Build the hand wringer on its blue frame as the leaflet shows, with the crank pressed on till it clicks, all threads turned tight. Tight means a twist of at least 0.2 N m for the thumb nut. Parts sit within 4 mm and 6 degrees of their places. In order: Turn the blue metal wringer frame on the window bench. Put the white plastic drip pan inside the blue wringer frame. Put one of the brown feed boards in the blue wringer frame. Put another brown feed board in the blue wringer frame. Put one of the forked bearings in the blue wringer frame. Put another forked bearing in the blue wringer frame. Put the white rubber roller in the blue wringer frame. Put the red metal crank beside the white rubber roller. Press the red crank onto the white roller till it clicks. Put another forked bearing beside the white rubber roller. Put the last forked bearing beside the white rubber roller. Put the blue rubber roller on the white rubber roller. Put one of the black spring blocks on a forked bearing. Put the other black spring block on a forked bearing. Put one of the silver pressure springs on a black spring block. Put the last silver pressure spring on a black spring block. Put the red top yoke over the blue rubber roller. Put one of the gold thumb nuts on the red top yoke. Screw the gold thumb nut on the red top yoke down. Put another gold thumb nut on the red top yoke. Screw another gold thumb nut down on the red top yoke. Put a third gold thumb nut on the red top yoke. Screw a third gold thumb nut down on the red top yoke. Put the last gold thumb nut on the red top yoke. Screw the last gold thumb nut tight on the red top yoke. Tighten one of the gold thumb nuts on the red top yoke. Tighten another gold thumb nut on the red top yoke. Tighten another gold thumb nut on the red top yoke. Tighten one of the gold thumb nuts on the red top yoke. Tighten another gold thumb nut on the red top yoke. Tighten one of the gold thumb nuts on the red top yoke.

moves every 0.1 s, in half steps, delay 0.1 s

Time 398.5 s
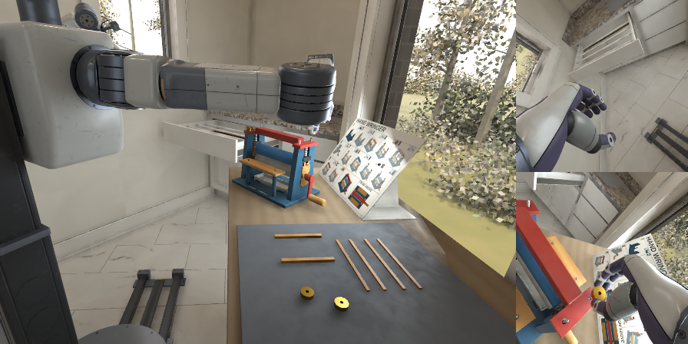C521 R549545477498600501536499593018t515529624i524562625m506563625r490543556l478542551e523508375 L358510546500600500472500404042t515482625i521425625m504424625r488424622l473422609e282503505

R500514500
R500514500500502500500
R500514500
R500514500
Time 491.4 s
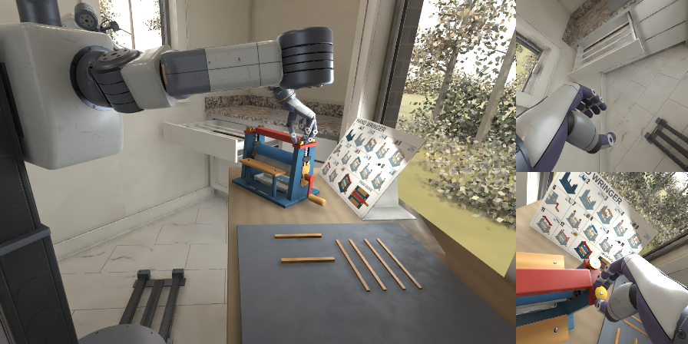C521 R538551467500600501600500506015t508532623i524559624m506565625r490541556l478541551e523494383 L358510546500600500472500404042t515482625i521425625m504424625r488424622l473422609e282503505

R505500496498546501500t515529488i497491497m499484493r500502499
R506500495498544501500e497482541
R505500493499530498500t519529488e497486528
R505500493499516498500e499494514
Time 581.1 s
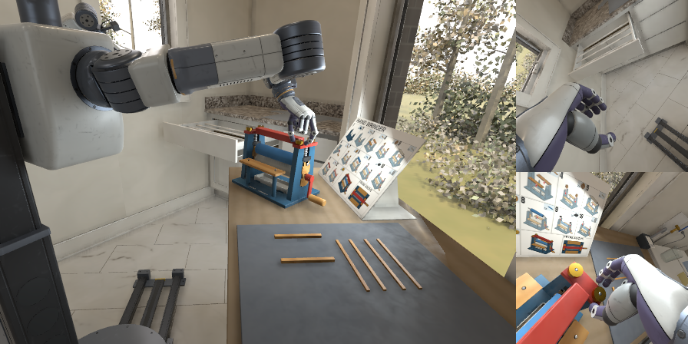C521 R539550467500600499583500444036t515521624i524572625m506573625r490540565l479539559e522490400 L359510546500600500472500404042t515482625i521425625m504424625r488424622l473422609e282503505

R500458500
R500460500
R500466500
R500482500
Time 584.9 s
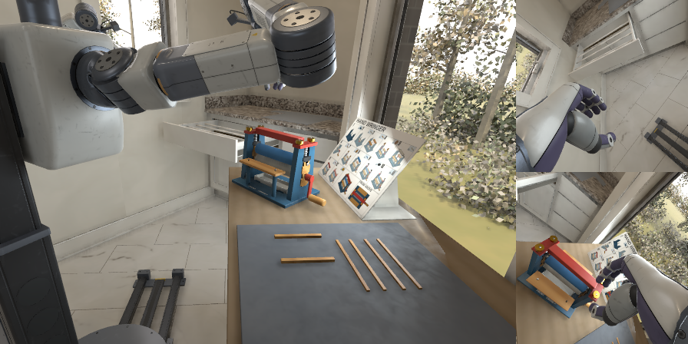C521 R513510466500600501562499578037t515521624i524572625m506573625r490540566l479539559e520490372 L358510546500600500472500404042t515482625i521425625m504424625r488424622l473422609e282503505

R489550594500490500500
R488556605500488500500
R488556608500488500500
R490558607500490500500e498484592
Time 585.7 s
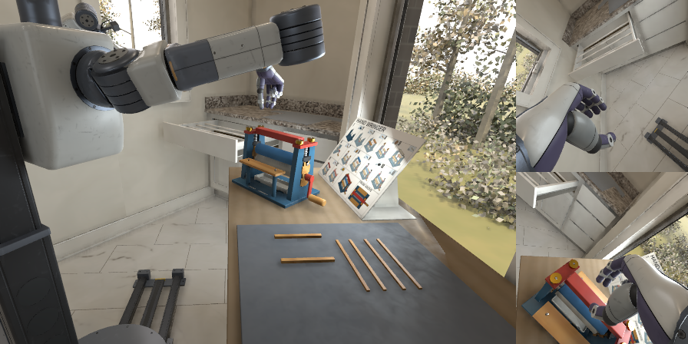C521 R509531504500600500551500586037t515521624i524573625m506574625r490540566l479539559e519484405 L358510546499600500472500404042t515482625i521425625m504424625r488424622l473422609e282503505

R491550596502490499500e481512588
R493540576503492500500e483512568
R495528553503494500500
R497514528
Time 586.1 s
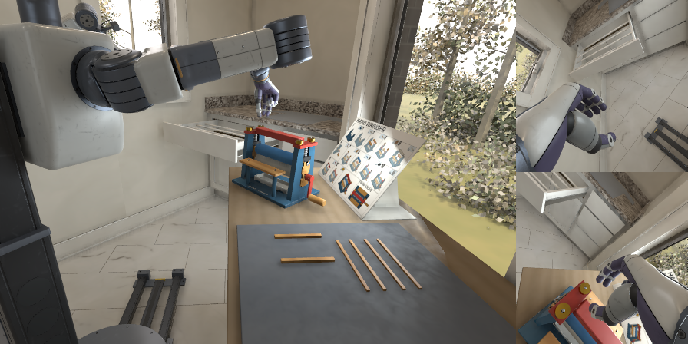C521 R508539521500600500545500589037t515521624i524573625m506574625r490540566l479539559e516486419 L358510546499600500472500404042t515482625i521425625m504424625r488424622l473422609e282503505

hold
hold
hold
hold
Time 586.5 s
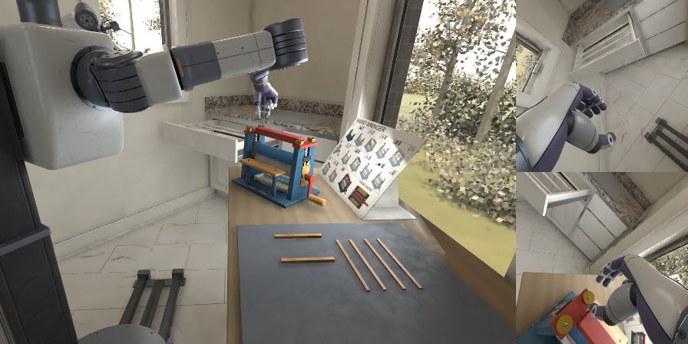C521 R507541523500600501545499589037t515521624i524573625m506574625r490540566l479539559e516486420 L358510546500600500472500404042t515482625i521425625m504424625r488424622l473422609e282503505

R500516500t500503500i500499500m500499500
R500532500497500500500t501511498i500495499m500495499r500500498l500501498
R500542497t500504500i500498500m500498500r499500500l500501500
R500536500t500497500i500501500m500500501r500500501l500500501
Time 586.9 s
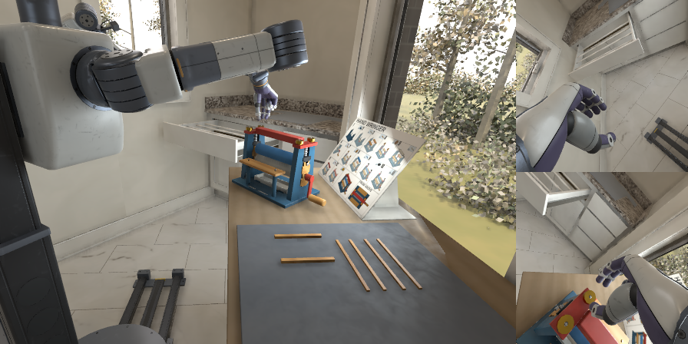C521 R507544523500600500545500589029t516527623i524570625m506571625r490540565l478539558e516488420 L358510546500600500472500404042t515482625i521425625m504424625r488424622l473422609e282503505

R500530500m500502501
R500526500t500496501
R499518498
hold
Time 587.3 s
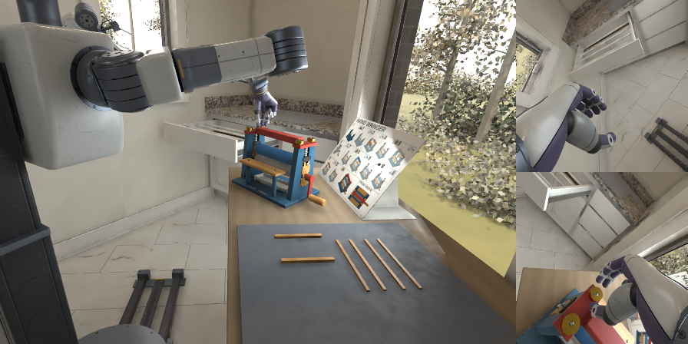C521 R507550523500600499545500589036t515522624i524572625m506572626r490540566l478539560e516490421 L358510546500600500472500404042t515482625i521425625m504424625r488424622l473422609e282503505

hold
R500500500
hold
Rt500511500i500489500m500488500
R498502504502500499500
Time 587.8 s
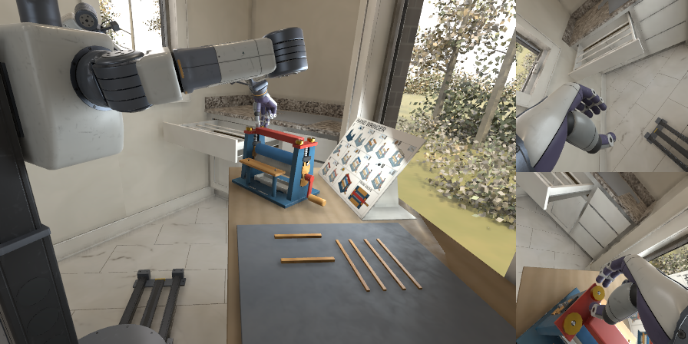C521 R507550523500600500545500589035t515522625i524572625m506572626r490540566l478539560e516490421 L358510546500600500472500404042t515482625i521425625m504424625r488424622l473422609e282503505

Rt499506500i500490500m500494499
Rt500501499i500498500m500499499
Rt502514496i499496499m500494498r500500499l501500499
Rt503526491i498490496m499488495r500500497l501500497
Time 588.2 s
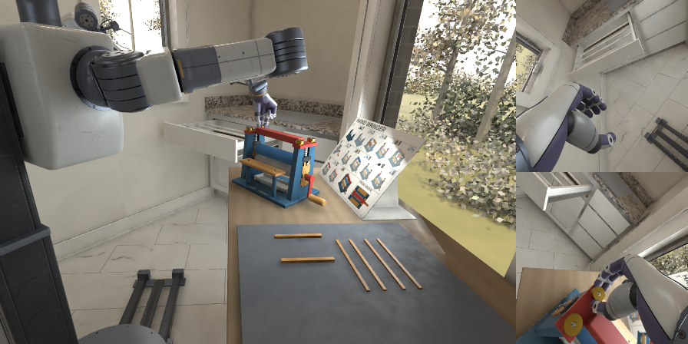C521 R507551523501600500545499589020t515528625i524563626m506562625r490540566l479539560e516490421 L358510546500600500472500404042t515482625i521425625m504424625r488424622l473422609e282503505

Rt505534486i498486494m499485493
Rr500500497l501500497
Ri498486495r500500497l501500497
hold
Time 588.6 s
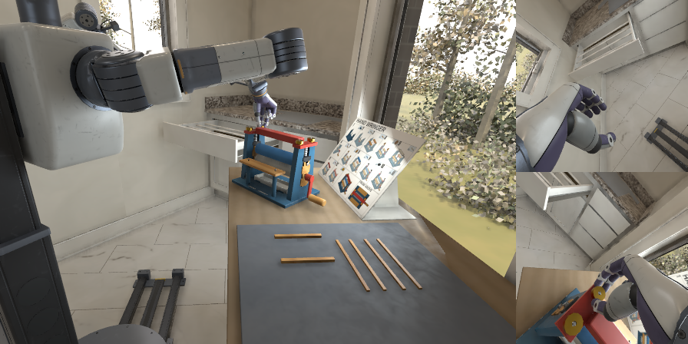C521 R507551523501600500545499589017t514530624i524562625m506561625r491540562l480539556e516490421 L358510546500600500472500404042t515482625i521425625m504424625r488424622l473422609e282503505

R500498503500510500500r500500497l500500498
R500498503500524500500i497485495r500500497l500500498
R499500506500536500500e488486520
R501500504500540500500r499501498l500501498
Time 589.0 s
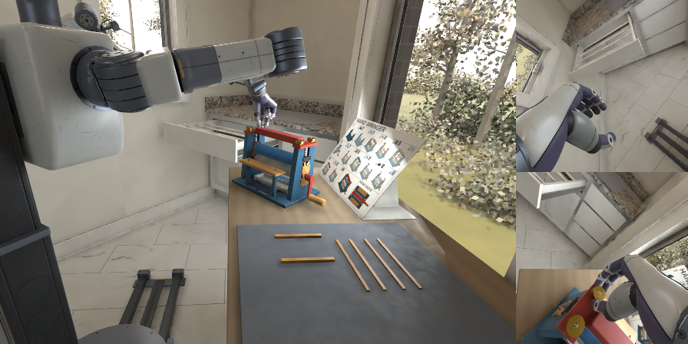C521 R507551523501600500555500583017t512530624i523562625m506561625r491540559l479539553e515490423 L359510546499600500472500404042t515482625i521425625m504424625r488424622l473422609e282503505

R501500504500542500500
R503500503500544500500t510531487i498487495m499486494
R503500503500544500500t512530488i498488496r500501499l500501499
R504500502500544500500
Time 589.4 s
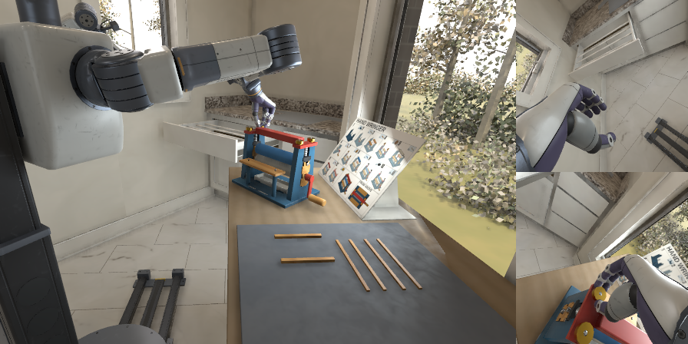C521 R507551523500600500575500566016t508530623i524560625m505562625r490541557l479540552e513488428 L358510546500600500472500404042t515482625i521425625m504424625r488424622l473422609e282503505

R503500503500544500500t515529489i498490496m500486494r500501499l500501499e478488533
R503500503500546500500t516528489r500501499l500501499
R501500502500546500500t516527490i498491496
R501500504500544500500t517526490m500488495r500502499
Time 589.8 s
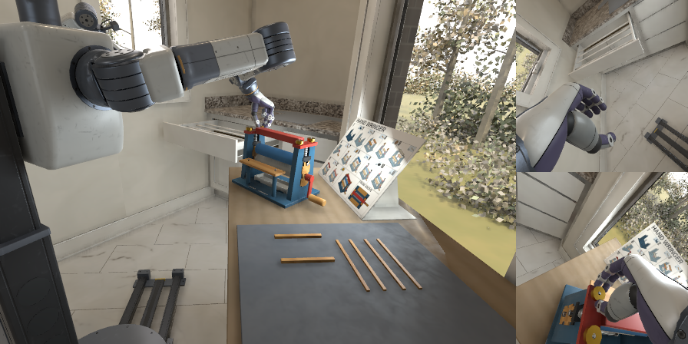C521 R507551523500600500590500543015t508531623i524562625m506560625r490542556l478542551e509487434 L359510546499600500472500404042t515482625i521425625m504424625r488424622l473422609e282503505

R499498506500536500500t518526491i497489496m500490496
Ri497488496
R499498508502508499500
R499500508
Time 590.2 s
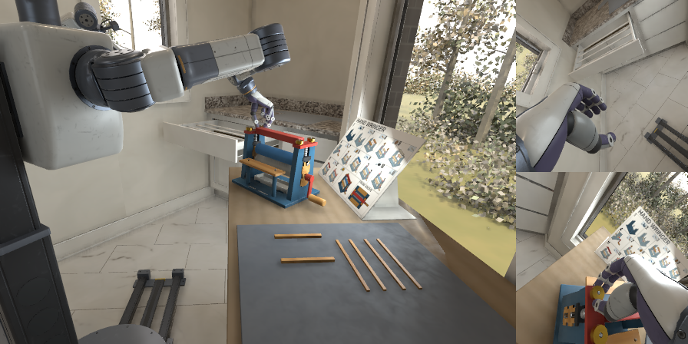C521 R507551523500600500596500529017t515529624i523563625m506560625r490543556l478542551e507487437 L359510545499600500472500404042t515482625i521425625m504424625r488424622l473422609e282503505

hold
R499500508500504500500
R499500508500512500500
R499500508500520500500
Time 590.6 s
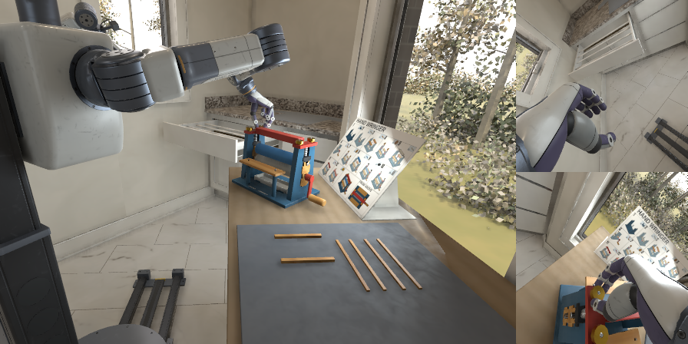C521 R507551523501600500597499526017t515529624i523563625m506560625r490543556l478542551e506487438 L359510545500600500472500404042t515482625i521425625m504424625r488424622l473422609e282503505

R499500508500524500500
R501500507500524500500
R501500507502518499500
Rt511528489
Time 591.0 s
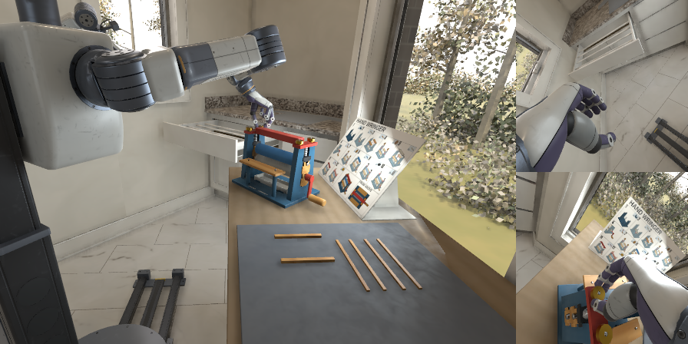C521 R507551523501600500599499513017t514529624i523562625m506561625r490543556l478542551e504488441 L358510546500600500472500404042t515482625i521425625m504424625r488424622l473422609e282503505

hold
hold
R502500506501512502500t512529488i498487495m499489495
R502500506501522502500
R502500506500528500500e481498521
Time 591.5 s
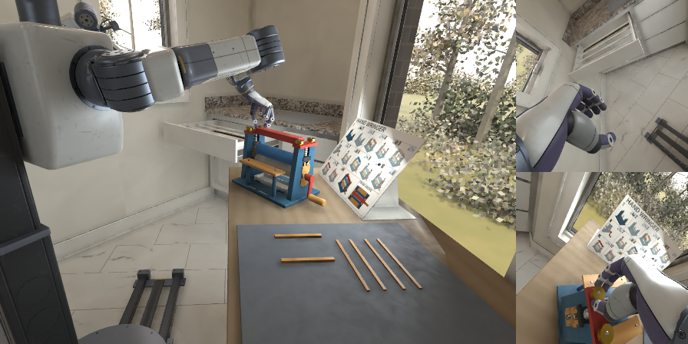C521 R507551523501600500600499509017t513529624i523562625m506561625r490543556l478542551e504488442 L358510546500600500472500404042t515482625i521425625m504424625r488424622l473422609e282503505

R502500506500526500500t513530488
R501500504500518500500t514531487i498487495m500488494
Rt515532486m500487494
Rt516532487
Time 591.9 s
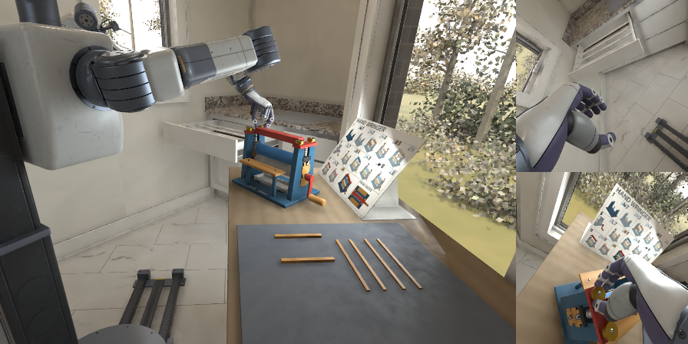C521 R507551523500600500600500496017t511530624i523562624m506562625r490543556l478542551e501488445 L358510546500600500472500404042t515482625i521425625m504424625r488424622l473422609e282503505

hold
hold
R502500506500512500500
R502500506502522499500t517531487
R502500506502528499500
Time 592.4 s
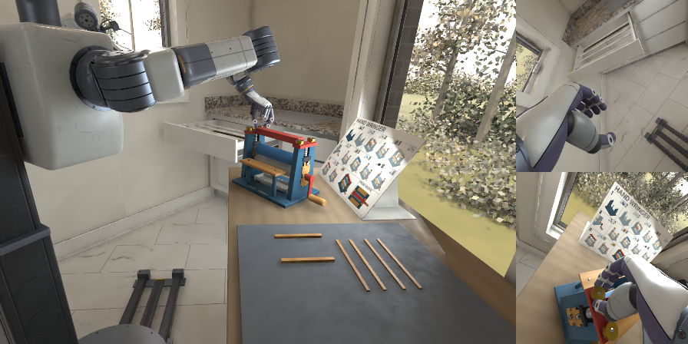C521 R507551523500600500600500492017t512530624i523562624m506561625r490543556l478542551e500488446 L358510546500600500472500404042t515482625i521425625m504424625r488424622l473422609e282503505

R503500503500528500500
R504500505500520500500t517530488i498487496m500487495
hold
R502500506
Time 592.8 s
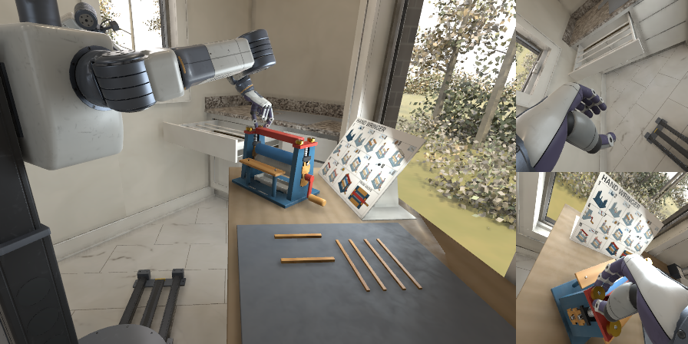C521 R507551523501600500598499479017t511530624i524562625m507562625r490543556l478542551e499489448 L358510546500600500472500404042t515482625i521425625m504424625r488424622l473422609e282503505

Rt517528489i497488495
Rt515526491i497489496m498488495
R502500506500494500500t514523492i498490496m498489495
R502500506500480500500
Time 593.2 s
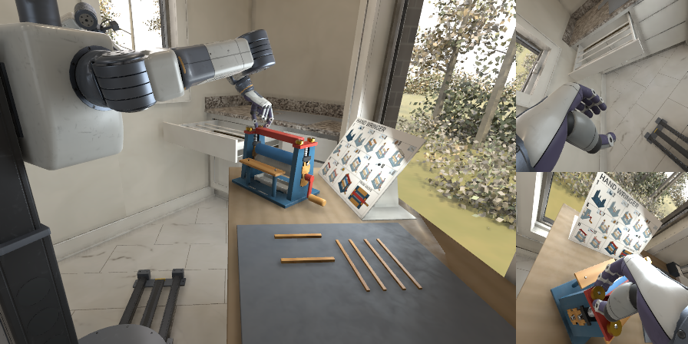C521 R507551523501600500598499480017t511529624i523562625m505562626r490543556l478542551e499489448 L358510546500600500472500404042t515482625i521425625m504424625r488424622l473422609e282503505

R501500504501466502500t515524492m500490496
R501500504501460502500t516529489i498487496m500488495e523488471
R502500506503468500500t515532486i497485494m500487494
R501500507502482499500t513533485i497484494m500487494
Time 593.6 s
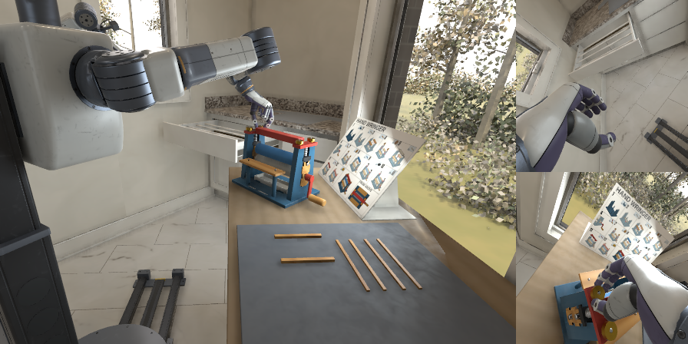C521 R507551522501600500600499503017t515530624i523563625m505560625r490543556l478542551e503487443 L358510545500600500472500404042t515482625i521425625m504424625r488424622l473422609e282503505

Rt512532486m500488495
hold
Rt511533486
Rt509525491i499487496m500491496
Rt503509498i500496499m500497499
Rt500499500i500501500m500501500
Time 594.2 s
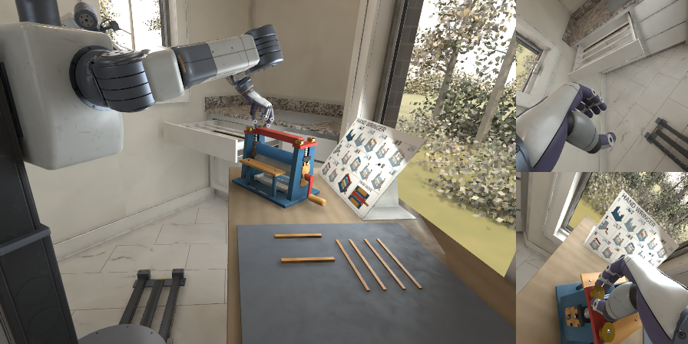C521 R507551522501600500600499506017t516529624i522563625m505560625r490543556l478542551e503487442 L358510545500600500472500404042t515482625i521425625m504424625r488424622l473422609e282503505

Rt500497500i499503500m500503500
R501500507t501496500i499505500m500505500
Rt502492499i500510500m500511499r500498504l500498504
Ri501506500m501512499l500499503
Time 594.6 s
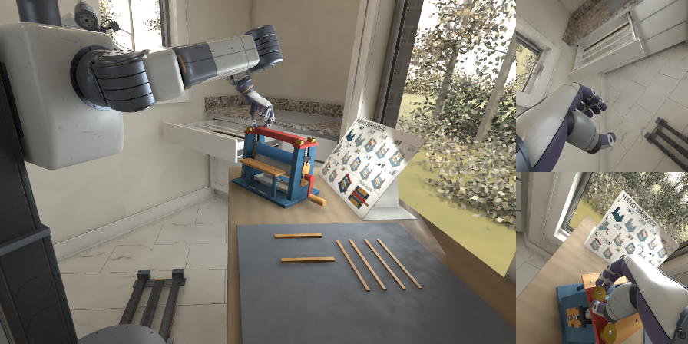C521 R507551524501600500600499505026t515525625i522567625m505565625r490543556l478542551e503487443 L358510546500600500472500404042t515482625i521425625m504424625r488424622l473422609e282503505

Rt500497500i502503500m501507500r500498507l501498506
Rm501501500r500500504l501500503
Rr500500502l500500503
Rt499501500m500499500r500500502l500500502
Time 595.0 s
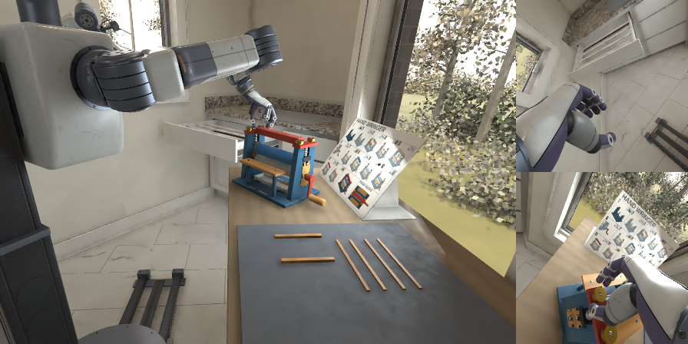C521 R507550524501600500600499505037t516520624i524572625m506573625r490541563l479540557e503487443 L358510546500600500472500404042t515482625i521425625m504424625r488424622l473422609e282503505

hold
Rr500500502
Rr500500502l500500501
R500494500
R500484500r500499501
R500470500
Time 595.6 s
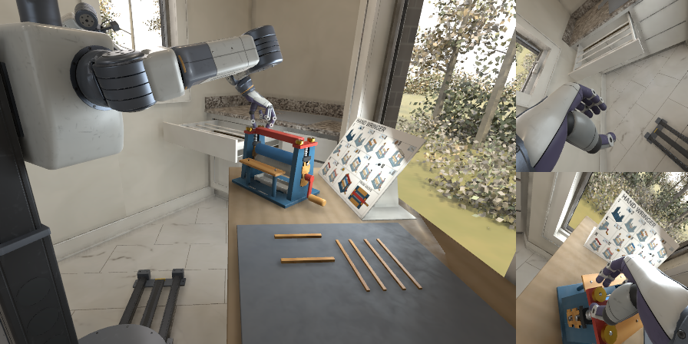C521 R507550524501600500600499505037t515521624i524572625m506573625r490541566l478540559e503487443 L358510546500600500472500404042t515482625i521425625m504424625r488424622l473422609e282503505

R502460499l501499501
R502458499
R500464500
R500476500
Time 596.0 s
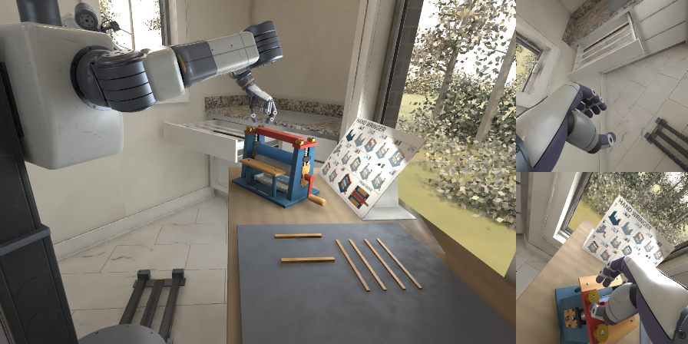C521 R507543523501600501600499505036t515521624i524572625m506573625r490540566l479539560e503484442 L358510546500600500472500404042t515482625i521425625m504424625r488424622l473422609e282503505

R500486500
hold
hold
hold
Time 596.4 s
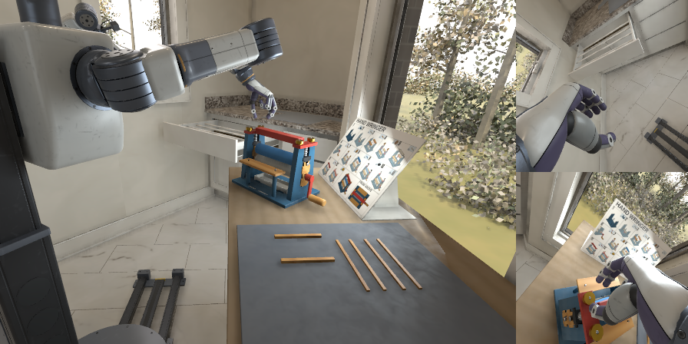C521 R507540523501600500600499505036t515521624i524572625m506573625r490540566l479539560e502483442 L358510546500600500472500404042t515482625i521425625m504424625r488424622l473422609e282503505

R502488477500490500500
R504476455500480500500e531476443
R509458423500470500500
R511450403498464501500
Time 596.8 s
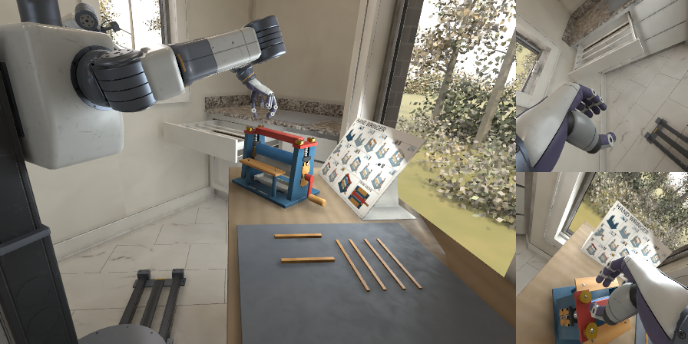C521 R508538519501600500599499513036t515521624i524572625m506573625r490540566l479539560e507480433 L358510546500600500472500404042t515482625i521425625m504424625r488424622l473422609e282503505

R512444392498458501500
R511444390498456501500
R510444393500456500500e539500359
R510444393498456501500e531510358
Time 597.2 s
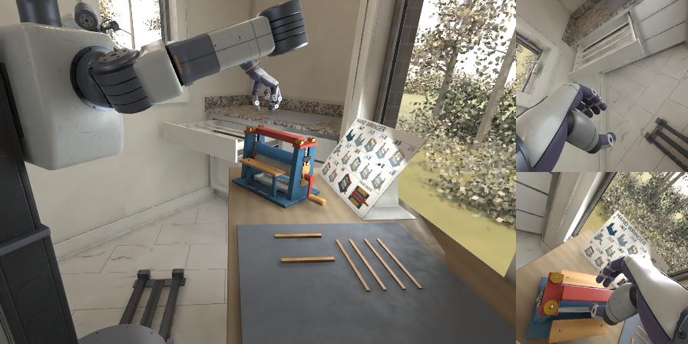C521 R510527499501600500592499539036t515521624i524572625m506573625r490540566l479539560e517478407 L359510546500600500472500404042t515482625i521425625m504424625r488424622l473422609e282503505

R510444393498456501500e522520363
R510444393498456501500
R510444396500458500500
R511450403498460501500
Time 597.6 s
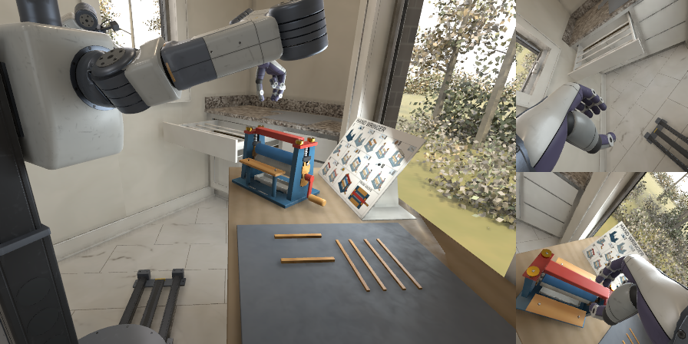C521 R512517478500600500577500564036t515521624i524572625m506573625r490540566l479539560e520484382 L358510546500600500472500404042t515482625i521425625m504424625r488424622l473422609e282503505

R507460424498468501500
R505472447498478501500
R503486472
R502494490500496500500
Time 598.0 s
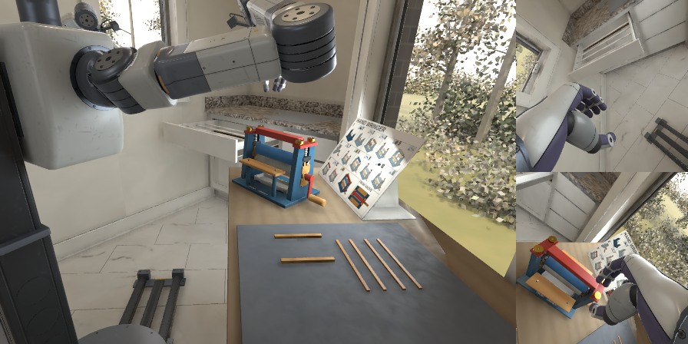C521 R513510465500600500564500577036t515521624i524572625m506573625r490540566l479539560e520490370 L358510546500600500472500404042t515482625i521425625m504424625r488424622l473422609e282503505

hold
hold
hold
hold
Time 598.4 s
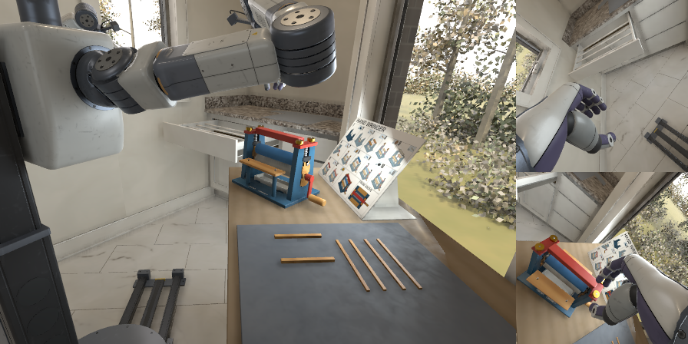C521 R513509464500600500563500578036t515521624i524572625m506573625r490540566l479539560e520490370 L358510546500600500472500404042t515482625i521425625m504424625r488424622l473422609e282503505

hold
hold
hold
hold
